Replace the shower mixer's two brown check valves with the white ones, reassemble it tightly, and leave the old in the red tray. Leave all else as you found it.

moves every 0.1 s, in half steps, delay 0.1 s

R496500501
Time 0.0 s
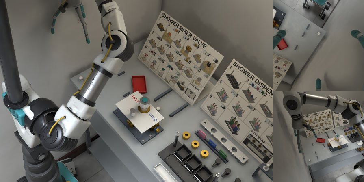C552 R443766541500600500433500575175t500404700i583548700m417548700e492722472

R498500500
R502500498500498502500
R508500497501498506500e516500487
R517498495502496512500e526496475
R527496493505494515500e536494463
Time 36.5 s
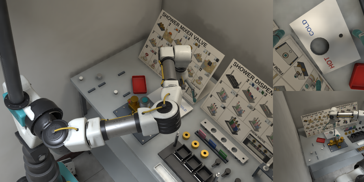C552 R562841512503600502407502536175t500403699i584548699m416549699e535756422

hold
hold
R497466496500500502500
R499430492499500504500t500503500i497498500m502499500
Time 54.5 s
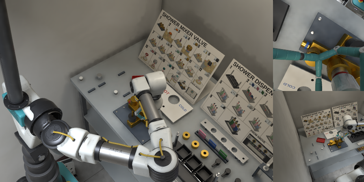C552 R531840471501600501437500578000t500497665i504503666m496503665e532763378

hold
hold
hold
R497500496t500512494i484491491m515491491
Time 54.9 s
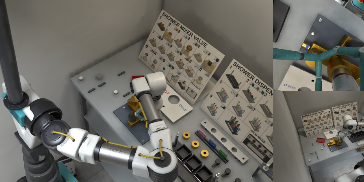C552 R531840470501600501437500578000t500497665i504503666m496503665e532763378

R499490496t500511494i485491492m514491492
R511488504t500502497i493496495m506496495
R522488512500502500500t500486500i509505499m490505499
R521492515500512500500t500481501i520512501m479512501
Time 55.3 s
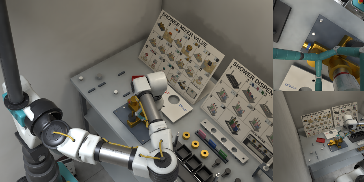C552 R532839470500600501437500578000t500495665i504502666m496503666e532763378

R512498510500524500500t500479503i521513502m479512503
R503502504500534500500t500486502i514508502
R500506500500538500500
R498514500500540500500t500497500m499501500
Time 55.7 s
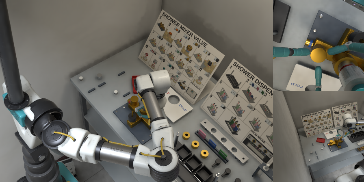C552 R534839471500600501450499587046t500471668i525515668m474515668e532763379

R498522500500540500500e500502498
R496524501500540500500
R496522501500538500500
R498518500500528500500
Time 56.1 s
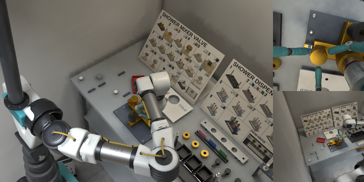C552 R534842471500600500470500595047t500470668i526515668m474515668e532763380

R498514500
hold
hold
hold
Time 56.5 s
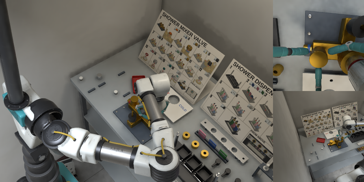C552 R534844472500600500476499597047t500470668i526515668m474515668e532764380

hold
Rt500506500i495497500m504497500
Rt500510500i491495500m509495500
Rt500503499i497498499m503498499
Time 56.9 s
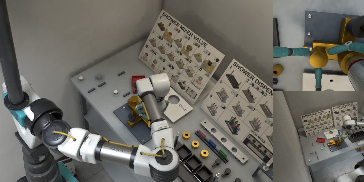C552 R534844472500600501476499597041t500473668i523513668m476514668e532764380

Rt500500499i500500499m501500500
Rt500503498i497498498m503498498
Rt500507498i492496497m507496497
Ri493496497
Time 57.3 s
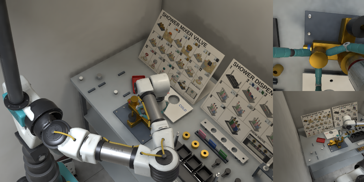C552 R534844471500600501476499597034t500477667i520512667m479512667e532764380

Rt500506498i493496497m507496497
R498498500500488500500i493495497
R498498500500464498500m507496497
R498500500500442498500t500506497
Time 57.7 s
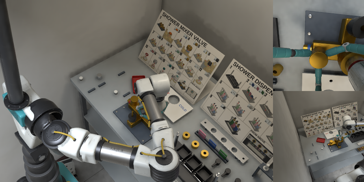C552 R534844471500600501474499596033t500477667i520512667m480511667e532764380

R496500501500428498500m508496497
R496500501500422500500t500507497i492495497
R496498501500420500500t500508497i491494496m509495496e499502496
R498498500500420500500t500508496i490494495m510495495
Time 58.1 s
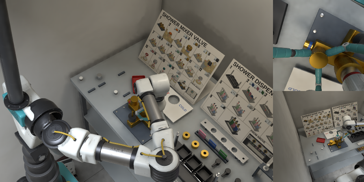C552 R534844471500600500440500580033t500478667i520512667m480511667e533764380

R498498500500420500500
R498498500500434500500
R496496501500456500500
R496492501
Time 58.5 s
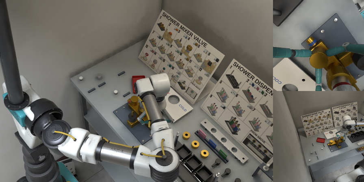C552 R534844471499600500413499550033t500478666i520512667m480512667e533765380

R496490499
hold
R498494500
R498496500
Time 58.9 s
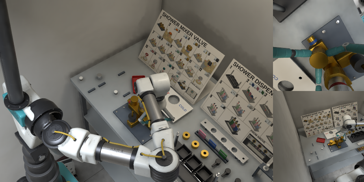C552 R534843471500600500410499544033t500478666i520512667m480512667e532765380

hold
hold
R496472501500502498500e498484498
R494444503500506498500
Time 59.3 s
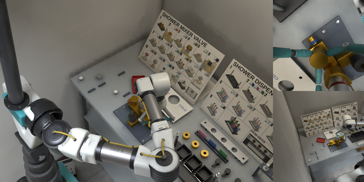C552 R534842471500600500410499545033t500478666i520512667m480512667e532764380

R492406514500512498500
R488384524500520498500
R485384541498524500500
R477398557498526500500e504446556
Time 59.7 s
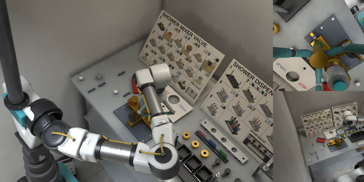C552 R533826474501600500415500552032t500478666i520512667m480512667e532757383

R470426574498528500500e505448578
R463454592500530500500e505454590
R455484607500530500500e506464605
R447508619500530500500
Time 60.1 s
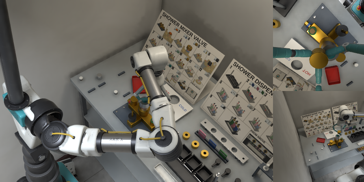C552 R529817487500600500424501565032t500478666i520512667m480512667e533749397

R442532624500530500500
R438548624500530500500
R435562619502528500500e496510618
R432570613502526500500e491516615
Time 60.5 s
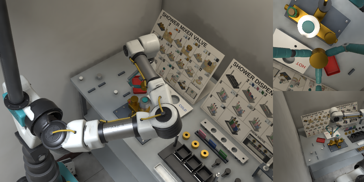C552 R521822504500600499434501575032t500478666i520512667m480512667e534748412

R431578607502526500500e487520614
R428582604502526500500
R428586600502522500500
R425590594502518500500
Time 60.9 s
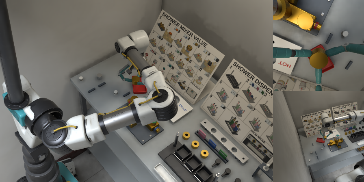C552 R511834522500600499445501584032t500478666i520512667m480512667e532750431

R426594590
R427594584e468550599
R437584572e469544582
R449572557
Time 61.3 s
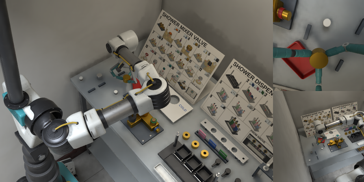C552 R500849536500600499451501587032t500478666i520512667m480512667e528757449

R466556536
R479544518
R489526508
R494514503t500505498i492495496m507496497
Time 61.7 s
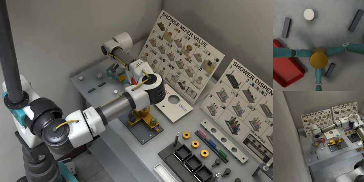C552 R495858542500600499451501587032t500478666i520512667m480512667e524763458

Rt500502499i497498499m503499499
Rt500499500i501500500m499500500
Rt500499500i501501500m499501500
Rt500498500i502501500m499501500
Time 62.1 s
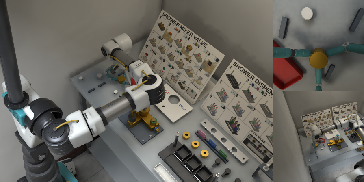C552 R495859542500600500450500587036t500476667i521513667m479513667e524764458

Rt500498500i502501500m498501500
Rt500495500i504502500m495503500
Rt500495500i504502500m496502500
hold
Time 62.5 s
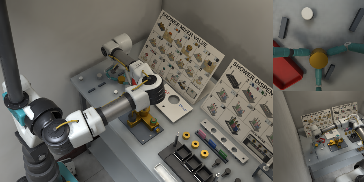C552 R495859542500600500450500587043t500473667i524514667m476515668e524764458

Rt500499501m499500500
hold
hold
R498480498
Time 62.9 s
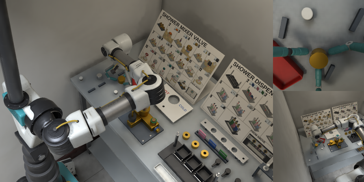C552 R495859542500600500450500587047t500470668i526515667m474515668e524764458

R498456498502500500500
R501424494t500499500
R506400485502498500500e505448473
R515384469500496500500e511438456
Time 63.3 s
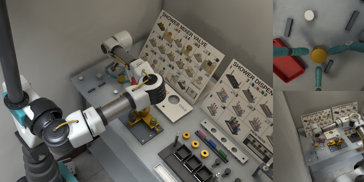C552 R495852542500600500450500587047t500470668i526515667m474515668e524761457

R524378451500494500500t500503500i498499500m502499500e516436438
R533382433500494500500t500505500i496497500m504497500e521442423
R541390418500494500500t500505500m504497500e523448411
R549404404498494500500t500505500i496497500m504497500e526460400
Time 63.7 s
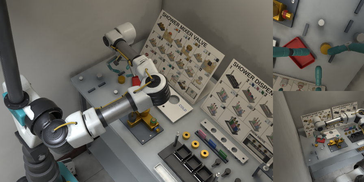C552 R501831532500600501448499585039t500474668i523513667m477513667e528749444

R555416397498494500500t500502499i499499499m502499499e525468388
R560430390498494500500t500504498i495498498m505498498e524478382
R561442384t500501500i499500500m501500500e522488379
R563456380498494500500t500504499i496498499m504498499e519498373
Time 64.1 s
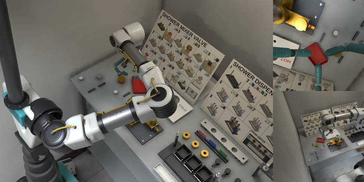C552 R510819516500600501445499584030t500478666i519511666m482511666e531745425

R564470377t500499501i501500501m499500501
R568484375498494498500i500500501
R568498375498494498500t500498501
R566516375498494498500e502540370
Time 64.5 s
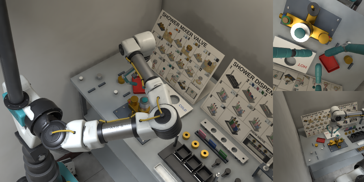C552 R519815498500600501443499582031t500478667i519511667m481511667e533746410

R563534380498494500500e496546373
R556556391498494500500e493550386
R549574406498494500500
R537590431498494498500
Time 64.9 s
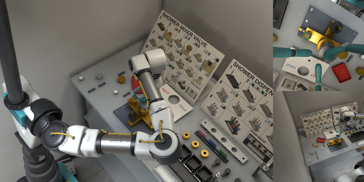C552 R530823478500600501440499580031t500478667i519511667m481511667e533754386

R526594451
R513580469500496498500
R506558485
R501538494
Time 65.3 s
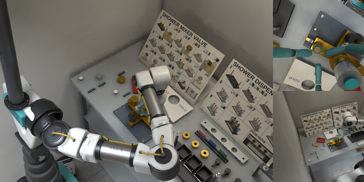C552 R534836472500600500438500579031t500478667i519511667m481511667e532761380

R498528498
hold
R498508498
hold
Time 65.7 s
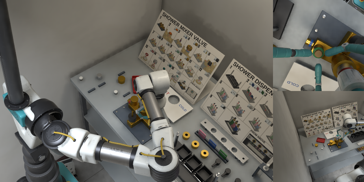C552 R534839471501600500438500578031t500478667i519511667m481511667e532763379

hold
hold
R498508502
R498516502498500502500
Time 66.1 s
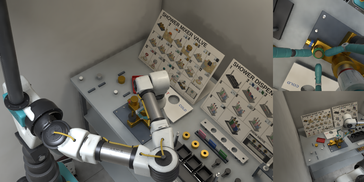C552 R534839471501600501438500578031t500478667i519511667m481511667e532763379

R498522502
R498522502
hold
hold
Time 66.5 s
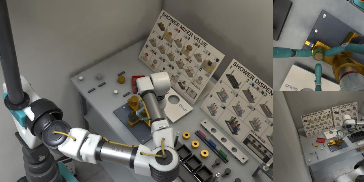C552 R534842471499600500438500578031t500478667i519511667m481511667e533764380

hold
hold
Rt500505500i495497500m505498500
Rt500511500i491495500m509495500
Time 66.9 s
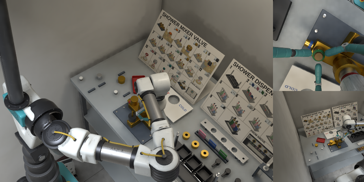C552 R534843471499600500438500578030t500479667i518510667m482510667e533764380

Rt500512500i490494500m510494500
Rt500501499i498499499m502499499
Rt500502498i496498498m504498498
Ri496498497m504498497
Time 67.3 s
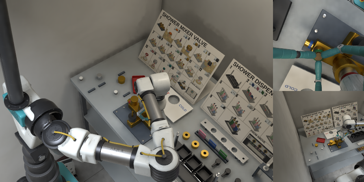C552 R534843471499600500438500578014t500486666i511507667m488507666e533764380

Rt500505498i495497498m505497498
Ri494497497m506497497
Rt500504498i493496497
Rt500505498i493496496m507496496
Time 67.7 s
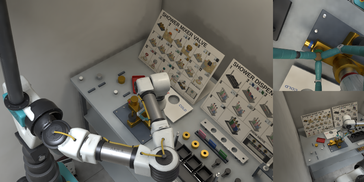C552 R534843471499600500438500578012t500488666i511506667m489506667e533764380

R498496500i492495496m508496496
R498488500e498488498
R498478500e497488494
R498472500
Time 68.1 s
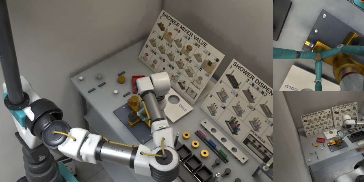C552 R534842471499600500438500578012t500488666i511506667m489506667e532763380

R496474501
hold
hold
hold
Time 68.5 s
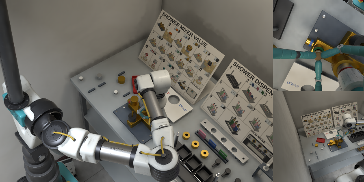C552 R534839471499600500438500578012t500488666i511506667m489506667e532762380

R498498500
hold
hold
Rt500506496
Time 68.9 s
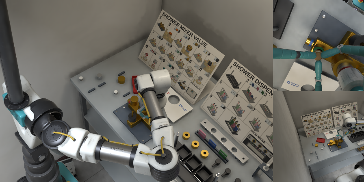C552 R534838472499600500438500578012t500488666i511506667m489506667e532762380

R498496500
R496476501500500498500t500505497i493496496m506496497
R497450505t500504498i494497496m505496497
R495424519502500498500i494497497m505497498
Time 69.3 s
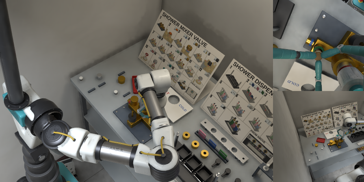C552 R534836472500600500438500578012t500488666i511506667m489506667e532761380

R496412533t500503499i495497497
R495418554m505497498e504456548
R494432574
R490454597m504498498
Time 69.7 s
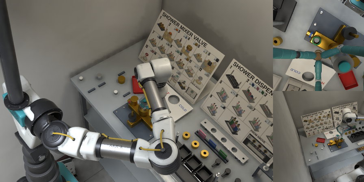C552 R534824477500600501438500578012t500488666i511506667m489506667e532757384

R487474616i496498498
R482498629
R476518634e504488631
R470536633
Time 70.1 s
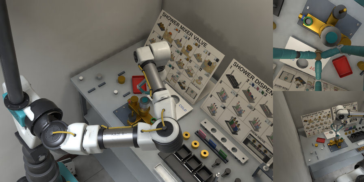C552 R533820495500600500438500578012t500488666i511506667m489506667e534751401

R465548630
R460558624
R456566621
R453576616e483532614
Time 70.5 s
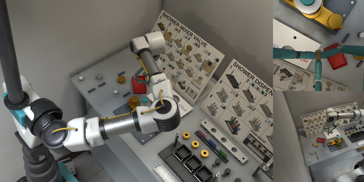C552 R528829518500600499438500578012t500488666i511506667m489506667e534752426

R450582610e478536611
R452590598e477540601
R456592585502502500500
R464588563
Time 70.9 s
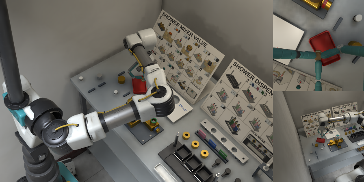C552 R521843534500600499438500579012t500488666i511506667m489506667e530758443

R475576543
R486560523m504497497
R491544510
R496528503
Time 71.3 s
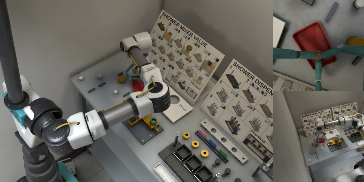C552 R518852539500600500439500579012t500488666i511506667m489506667e529763449

Rt500502499i497498499m503498498
Rt500501500i499499500m501499500
Rt500499500i501500500m499500500
Ri501501500m499501500
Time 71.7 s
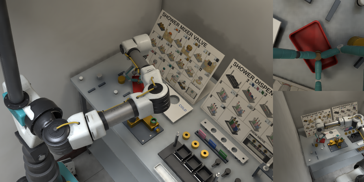C552 R518855539500600500439500579012t500488667i511506667m489506667e529765449

Rt500497500i502501500m498501500
Rt500497500i503502500m497502500
Rt500492500i507504500m493504500
hold
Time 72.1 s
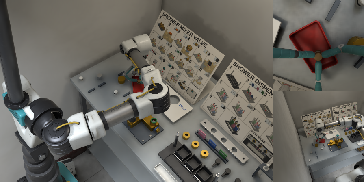C552 R518855539500600500439500579021t500483667i515508667m485508667e529765449

Rt500495501
hold
hold
hold
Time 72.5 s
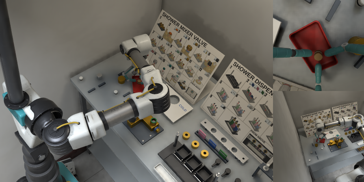C552 R518855539500600500439500579031t500478667i519511667m481511667e529765449

R494490499
R486480500502500502500
R464474500505500503500
R437476501
